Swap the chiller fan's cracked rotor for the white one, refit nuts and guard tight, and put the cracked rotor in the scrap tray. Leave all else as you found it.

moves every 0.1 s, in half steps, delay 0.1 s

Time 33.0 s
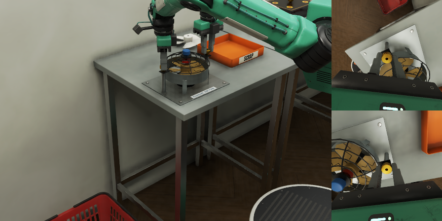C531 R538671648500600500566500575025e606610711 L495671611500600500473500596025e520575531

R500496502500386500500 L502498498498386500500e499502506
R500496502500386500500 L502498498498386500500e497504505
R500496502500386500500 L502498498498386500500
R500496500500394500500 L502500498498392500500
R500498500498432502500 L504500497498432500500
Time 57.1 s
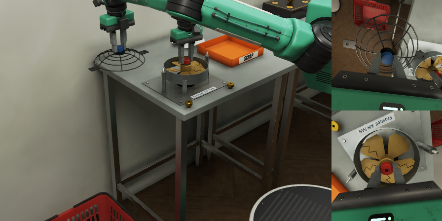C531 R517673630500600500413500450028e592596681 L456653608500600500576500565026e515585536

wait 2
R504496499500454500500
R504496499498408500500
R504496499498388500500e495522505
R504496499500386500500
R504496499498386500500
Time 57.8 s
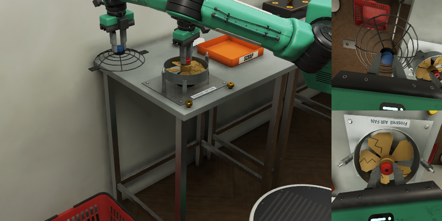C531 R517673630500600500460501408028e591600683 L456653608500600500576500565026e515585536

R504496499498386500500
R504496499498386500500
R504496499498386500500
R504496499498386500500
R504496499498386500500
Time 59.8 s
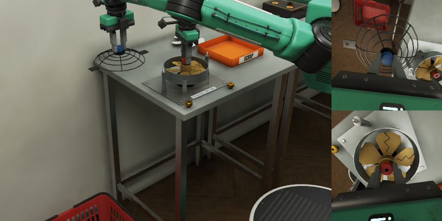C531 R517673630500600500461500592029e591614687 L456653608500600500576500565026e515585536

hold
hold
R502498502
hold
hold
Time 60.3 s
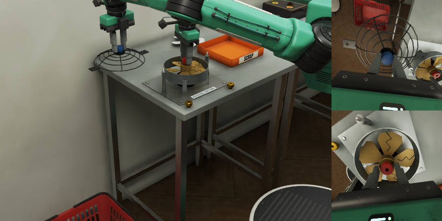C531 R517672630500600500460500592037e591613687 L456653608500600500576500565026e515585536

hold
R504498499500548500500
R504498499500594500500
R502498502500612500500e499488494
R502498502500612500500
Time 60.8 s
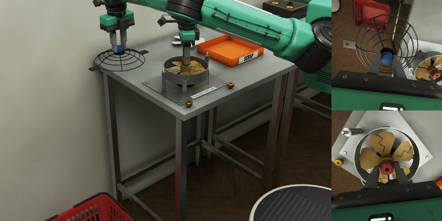C531 R517672630500600500513500599037e591612687 L456653608500600500576500565026e515586536

R502496500500614500500
R504498499500614500500
R504498501500614500500
R504498501500614500500
R502496502500614500500
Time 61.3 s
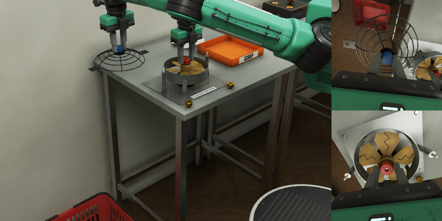C531 R517672630500600500592500539037e591609686 L456653608500600500576500565026e515586536

R502498500500614500500
R504498499500614500500
R504498499500614500500
R504498501502614502500
R502498502502614500500e498482488
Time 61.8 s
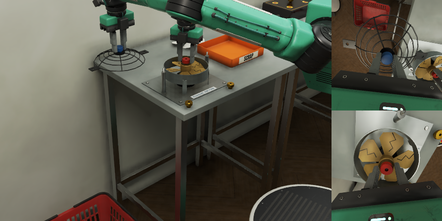C531 R517672630500600500580500440037e591606685 L456653608500600500576500565026e515586536

R504496499500614500500
R502496500500614500500
R504498501500614500500
R502498502500614500500
R502498500500614500500
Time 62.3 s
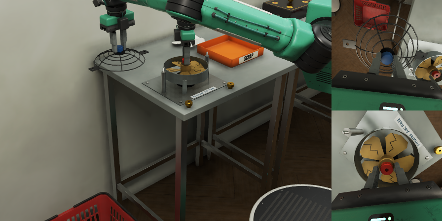C531 R517672631500600500488500401037e591601684 L456653608500600500576500565026e515585536

R504498499502614500500
R504498499502614500500
R504498499500606500500
R502498502500568500500
R504498501
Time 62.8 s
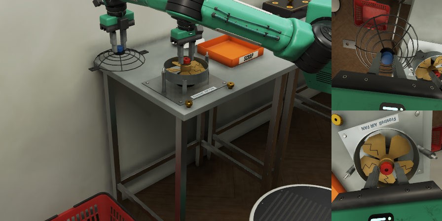C531 R517672630500600500414500449037e592597682 L456653608500600500576500565026e515585536

hold
R502496500500500502463
hold
hold
R502498502
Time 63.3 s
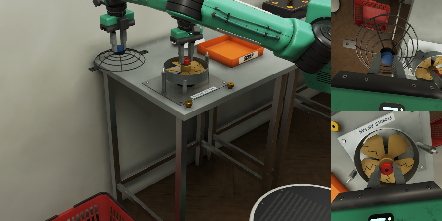C531 R517672630500600500413500451029e592597682 L457653608500600500576500565026e515585536

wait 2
R502498502500452500500
R502498500500406500500
R502498500500388500500
R502498500500386500500
R502498500500386500500e496518501
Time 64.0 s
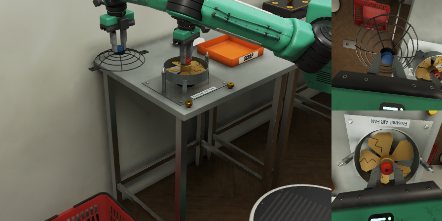C531 R517672630500600500460500408029e591601683 L457653608500600500576500565026e515585536

R502498500498386500500
R502498500498386500500
R502498500500386500500
R502498500498386500500
R502498500498386500500
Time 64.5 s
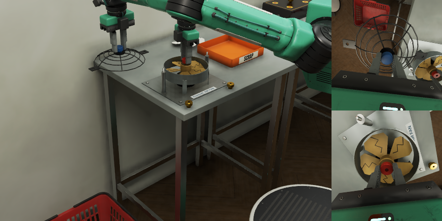C531 R517672630500600501559500419029e591605685 L457653608500600500576500565026e515585536

R502498500498386500500
R504498499498386500500
R504498499498386500500
R504498499498386500500
R504498499500386500500
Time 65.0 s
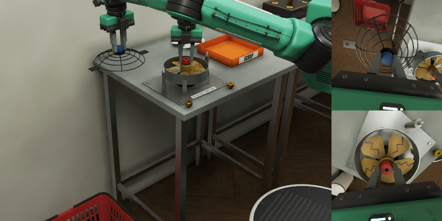C531 R517672630500600500599500511029e591609686 L456653608500600500576500565026e515585536

R502498500500386498500
R502498500500386498500e497510494
R502498500500386500500
R504498499500386500500
R504498499500386500500
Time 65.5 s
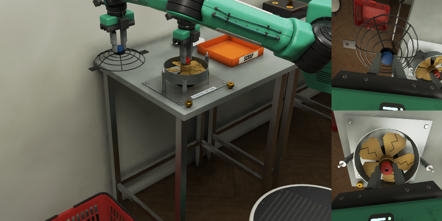C531 R517672630500600500541500591029e591612687 L457653608500600500576500565026e515585536

R504498499500386500500
R504498499500392500500
R504498499500430500500
R502498500500474500510
R502498500500496500508
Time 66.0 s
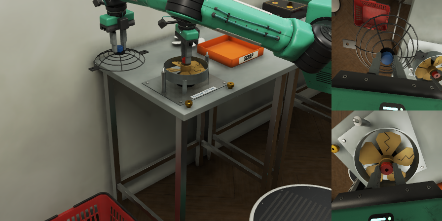C531 R517672630500600500461500592031e591613687 L456653608500600500576500565026e515585536

hold
R504498501
hold
hold
hold
R504496499500546500500
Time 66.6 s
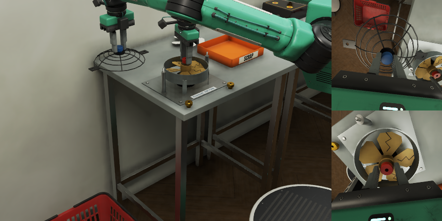C531 R517672630500600500460500592037e591613687 L456653608500600500576500565026e515585536

R504496499500594500500
R502498502500614500500
R502498502500614500500
R502498500500614500500e501488496
R504498499500614500500
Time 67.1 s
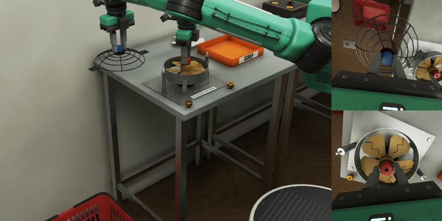C531 R517672630500600500552500585037e591611686 L456653608500600500576500565026e515585536

R504498501500612500500
R504498501500614500500
R502496500500614500500
R502498500502614500500
R504498499502614500500
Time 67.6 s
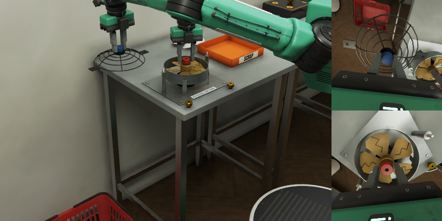C531 R516672630500600500600500498037e591608686 L456653608500600500576500565026e515585536

R504498499500614502500
R504498501500614502500
R503498504500614500500
R502496502500614500500
R504498499500614500500e498482488
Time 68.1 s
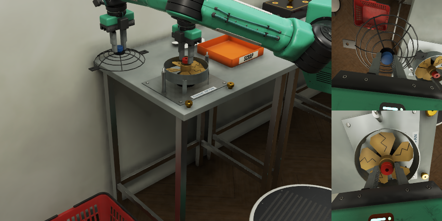C531 R517672631500600500548500412037e591605685 L456653608500600500576500565026e515585536

R504498499500614500500
R502496500500614500500
R502498500500614500500
R504498501502614500500
R504498501502612500500
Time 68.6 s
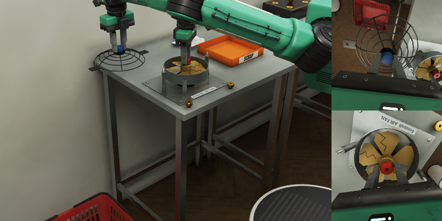C531 R517672631500600500448500414037e592599683 L456653608500600500576500565026e515586536

R504498499500606500500
R504498499500568500500
R504498499500526500500
hold
R502498502500500500463
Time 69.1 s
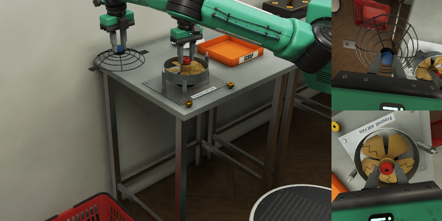C531 R517672630500600500413500451037e592597682 L456653608500600500576500565026e515586536

hold
hold
hold
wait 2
R502498502500452502500
R502498500500406502500
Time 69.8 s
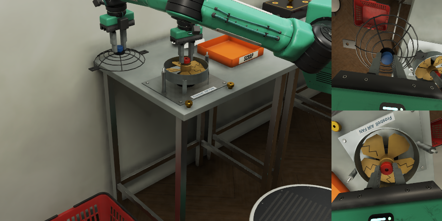C531 R517672630500600500420500440029e592597682 L456653608500600500576500565026e515586536

R504496499500388500500
R504496499498388500500
R504496501498386500500
R504496501498386500500
R504496501498386500500e496518503
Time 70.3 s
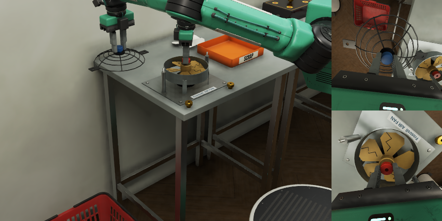C531 R517672630500600501511500401029e591603684 L456653608500600500576500565026e515586536

R504496501498386500500
R504496501498386500500
R504496501498386500500
R502496502498386500500
R502496502498386498500
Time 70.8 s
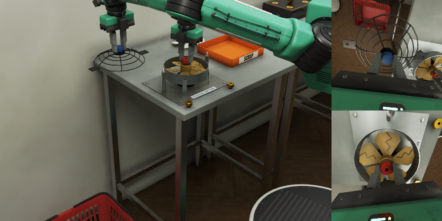C531 R517672630500600501587501450029e591606686 L456653608500600500576500565026e515585536

R502496502500386498500
R502496502500386500500
R502496502500386500500
R502496502500386498500
R502496502500386500500
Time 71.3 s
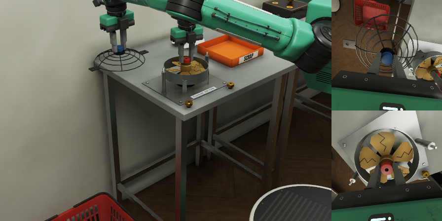C531 R517672630500600500581500559029e591611687 L456653608500600500576500565026e515585536

R502496502500386500500
R502496502500386500500e497508496
R502494502500386500500
R502492502500386500500
R502494500500394500500
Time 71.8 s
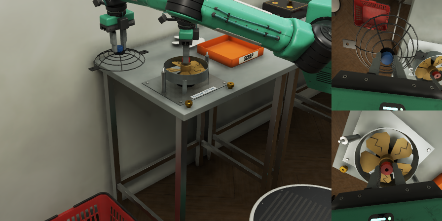C531 R517671631500600500489500599029e591613687 L456653608500600500576500565026e515585536

R504496499500432500500
hold
hold
hold
R502484500
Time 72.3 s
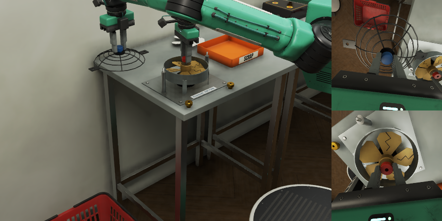C531 R517671631500600500461500592029e591613687 L456653608500600500576500565026e515585536

R502468500
R504458499
R506460497500502500500
R516466487500514500500
R530472471500528500500
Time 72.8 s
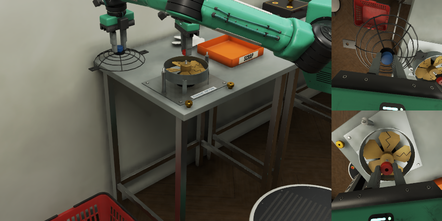C531 R518662629500600500465500594029e591608686 L456653608500600500576500565026e515585536

R547482449500536500500
R561494432500536500500
R570506423500536500500e496490486
R568516425500536500500e493492481
R559538435500536500500
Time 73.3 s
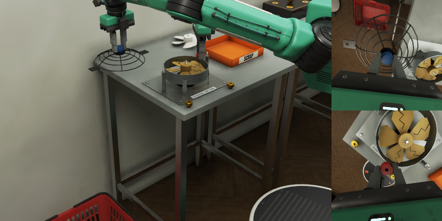C531 R532662612500600500497500600029e591604684 L457653608500600500576500565026e515585536

R549564448500536500500
R532586467500538500500
R516594486498538500500
R507590495498536500500
R504580499500534500500
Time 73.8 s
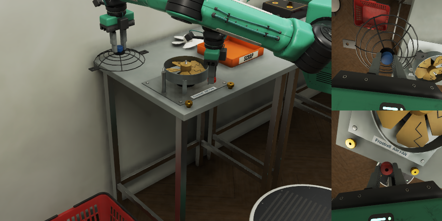C531 R539684604500600500530500595029e588614681 L456653608500600500576500565026e515586536

R504562499500526500500
R504544501500516500500
R502522502
R502506502500502502513
hold
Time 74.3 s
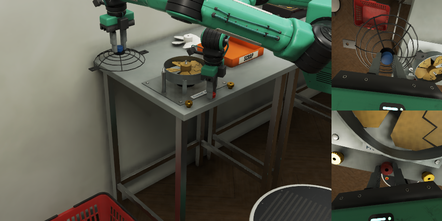C531 R539694604500600500543500590030e588619681 L456653608500600500576500565026e515585536

hold
hold
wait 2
R502476500
R502452500500500500513
R502428500
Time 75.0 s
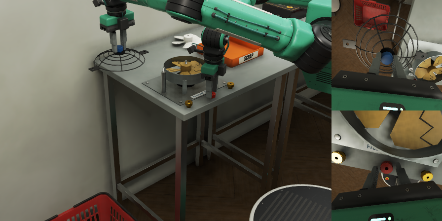C531 R539690604500600500543500590054e588617681 L456653608500600500576500565026e515585536

R502414502
R495406509
R487406520
R468426541
R450450562
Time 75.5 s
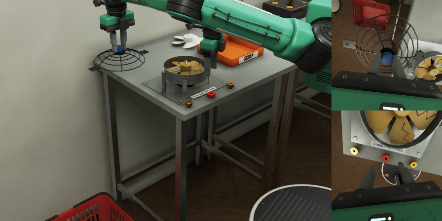C531 R537669607500600500543500590055e590607682 L457653608500600500576500565026e515585536

R440474573
R438490576
R438506574
R443518569
R464538546
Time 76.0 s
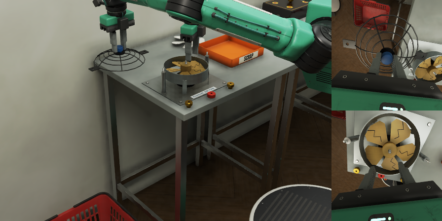C531 R519666628500600500543500590055e591608686 L456653608500600500576500565026e515585536

R487556520
R499554504
R504540499
R504520499
hold
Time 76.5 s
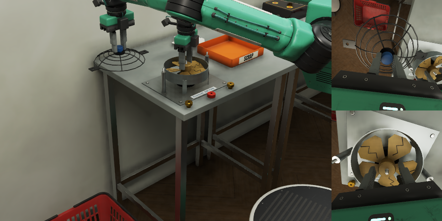C531 R516678631500600500543500590055e590615686 L456653608500600500576500565026e515585536

hold
R504496499500500500460
R504496499500500500460
R504498499498500500460
R502498500498500500490
R502498502500500500490
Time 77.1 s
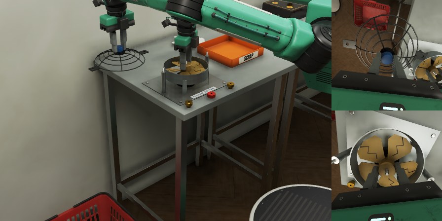C531 R516678630500600500543500590041e590615687 L456653608500600500576500565026e515585536

R504498499500500500490
R504498499
hold
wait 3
R502482500
R502464500
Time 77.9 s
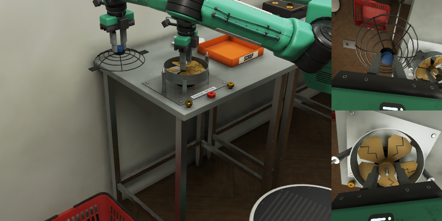C531 R516678630500600500543500590041e590614687 L456653608500600500576500565026e515585536

R504442499
R504428499e503458493
R504426501e503456492
R505436503e503468493
R515454518e510482513
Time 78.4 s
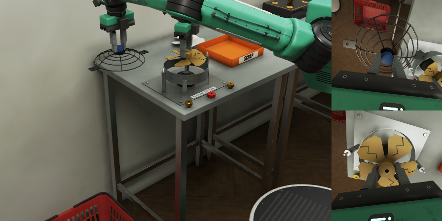C531 R517662630500600500543500590041e592605686 L457653608500600500576500565026e515586536

R528470536
R545484560
R558492576
R565496585
R567498587
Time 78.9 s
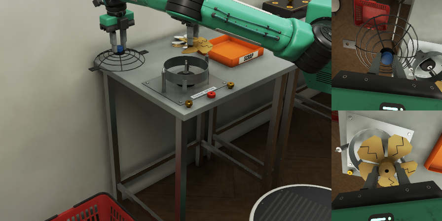C531 R526657644500600500543501590041e602602703 L456653608500600500576500565026e515585536

R567498587
R565498585
R565498587
R567498587e574500564
R567498587
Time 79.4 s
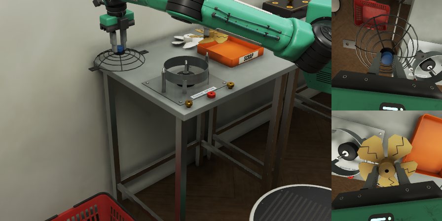C531 R543657667500600499543501590041e621603723 L456653608500600500576500565026e515585535

R565498587
R565500587
R565504585
R561520582
R555540575e572522534
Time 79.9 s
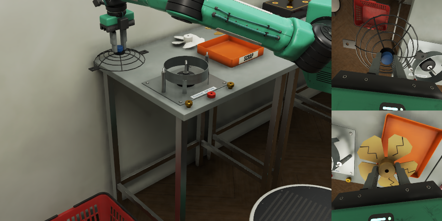C531 R560658690500600499543501590041e643606737 L456653608500600500576500565026e515585535

R542562552502502500500
R527576532
R512570514
R505550503
R502524500
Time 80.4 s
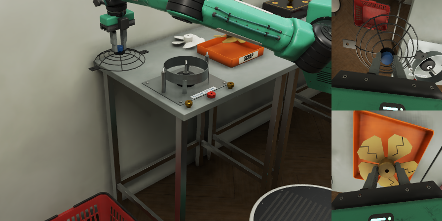C531 R568675701500600500544500590041e651614741 L457653608500600500576500565026e515586535

hold
hold
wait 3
R502500498
R500500498
hold
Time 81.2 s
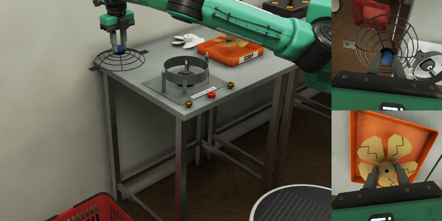C531 R568677700500600500544500590041e651614741 L457653608500600500576500565026e515586535

R502498500
hold
hold
R504514499
R504530499
R504544499
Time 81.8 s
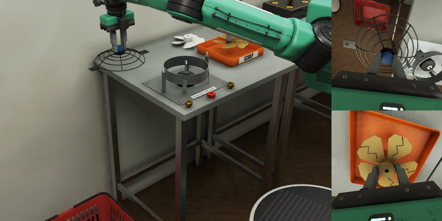C531 R568680700500600500544500590041e651616741 L457653608500600500576500565026e515586535

R504546499
R504540499
R502530500
R502516500
R502504500500500500521
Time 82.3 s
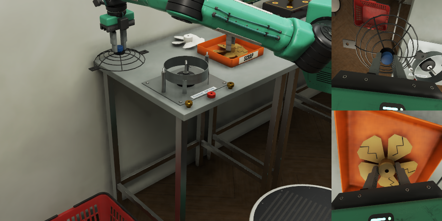C531 R568690700500600500544500590041e650621741 L457653608500600500576500565026e515586535

hold
hold
hold
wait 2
R502474500e498484498
R500450502500500500504e502474500
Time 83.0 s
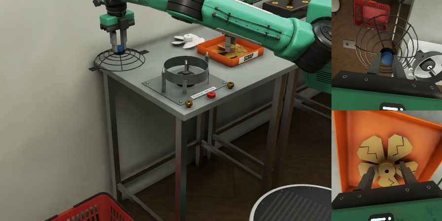C531 R568690700501600500544500590062e650619741 L457653608500600500576500565026e515586535

R487432510e495468497
R471432522
R448452542
R427480557
R418496564
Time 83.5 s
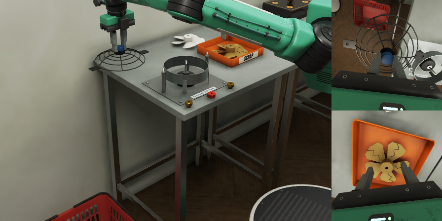C531 R559675707501600500544500590066e644614738 L457653608500600500576500565026e515586536

R416500565500500502500
R416498565
R418498564
R422500560e425506456
R429502555
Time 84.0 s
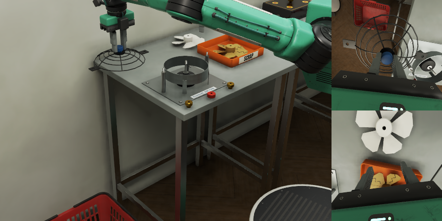C531 R537675724501600499544500590066e628616730 L457653608500600500576500565026e515586535

R444500545
R461502534
R481500519
hold
hold
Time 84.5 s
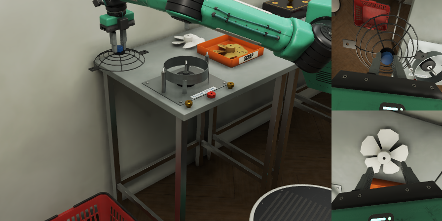C531 R525676733500600500544500590066e618617723 L456653608500600500576500565026e515585535

hold
hold
hold
R500516498
R495536497
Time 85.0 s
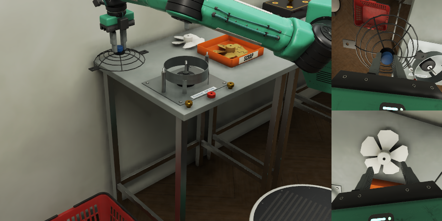C531 R525677733500600500544500590066e618618723 L457653608500600500576500565026e515585535

R493552495
R491554495
R497548496
R502534500
R504518499
